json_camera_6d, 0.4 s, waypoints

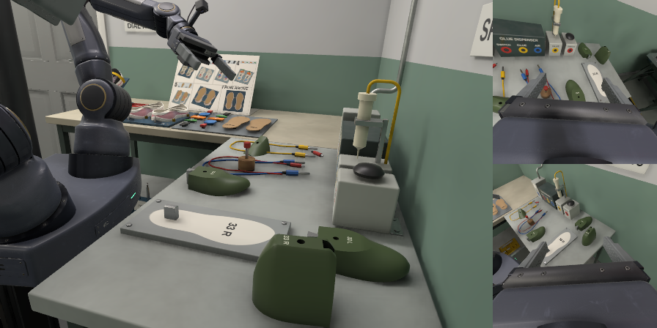R -140 -116 230, 68 37 63, 54 33 -77, 110. L -75 -220 737, 58 70 -42, -60 2 -80, 110. Camera 301, 3 -94 -34
{"right": {"position": [-0.140, -0.116, 0.230], "rotation": [0.494, -0.869, -0.031, 0.539, 0.334, -0.773], "gripper": 0.110}, "left": {"position": [-0.075, -0.220, 0.737], "rotation": [0.548, -0.718, -0.430, -0.601, 0.020, -0.799], "gripper": 0.110}}

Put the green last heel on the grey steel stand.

{"right": {"position": [-0.145, -0.085, 0.146], "rotation": [0.544, -0.830, -0.126, 0.343, 0.357, -0.869], "gripper": 0.110}, "left": {"position": [-0.060, -0.167, 0.649], "rotation": [0.479, -0.765, -0.431, -0.601, 0.072, -0.796], "gripper": 0.110}}
